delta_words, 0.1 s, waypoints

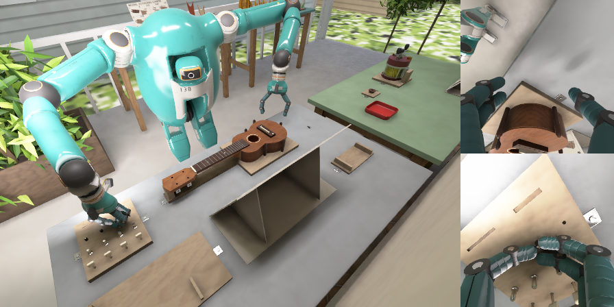R -383 628 362, 0 100 0, 100 0 4, 0, tips 0 -9 129, 12 10 131, -12 5 130. L 191 587 917, -8 96 -27, 95 0 -30, 89, tips 0 54 145, 12 -53 147, -12 -53 147. Base. Camera 646, -2 68 73, 100 3 0

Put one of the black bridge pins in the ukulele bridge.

R down 3 tipaway 0t500502500i500498500m500501500 L right 0 close 1t500499501i500500500m500500500 B501500500
